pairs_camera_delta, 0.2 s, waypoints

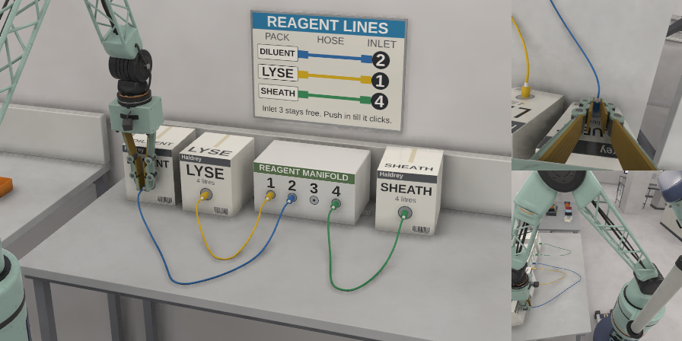R -304 30 2333, 5 89 45, -95 -10 31, 15. Base. Camera 1909, -2 -92 -39

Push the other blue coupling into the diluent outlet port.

position x=+4 y=-4 z=+9 rotation rx=+0.6 ry=-0.5 rz=-0.5 grip=-15 | base forward=+0 left=+0 turn_left=+0.0
